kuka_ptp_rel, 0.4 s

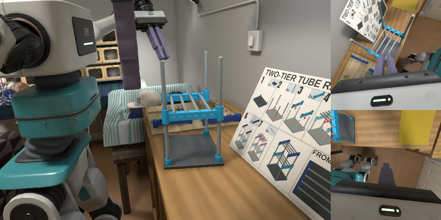R joints 141 80 -105 121 -63 116 -135, 299 -366 341, 0 -1 -100, 0 -100 1, 0. L joints 118 60 -86 132 -72 73 -157, 370 115 331, 30 -40 -87, -80 -60 -1, 11. Torso joints 384. Base. Camera 333 -706 406, 4 95 -32, 100 -6 -6

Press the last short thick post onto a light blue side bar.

R: GRIP(0.4)
L: PTP_REL {A1 -0.65, A2 0.22, A3 -0.24, A4 0.06, A5 -0.22, A6 -0.39, A7 -0.19}
L: GRIP(0.0)
